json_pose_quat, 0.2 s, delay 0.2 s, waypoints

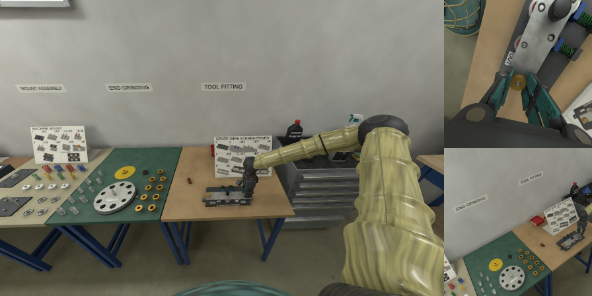R 643 -345 948, 1 -1 -100, 99 -12 1, 27. Base. Head -17 36. Camera 135 -27 1698, 78 -24 -58, -29 -96 0
{"arm": {"position": [0.643, -0.345, 0.948], "rotation": [0.005, 0.749, 0.663, 0.001], "gripper": 0.027}, "base": [0.000, 0.000, 0.000], "head": [-0.299, 0.621]}

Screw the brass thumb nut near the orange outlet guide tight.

{"arm": {"rotation": [0.003, 0.954, 0.300, 0.004], "gripper": 0.022}, "head": [-0.296, 0.621]}
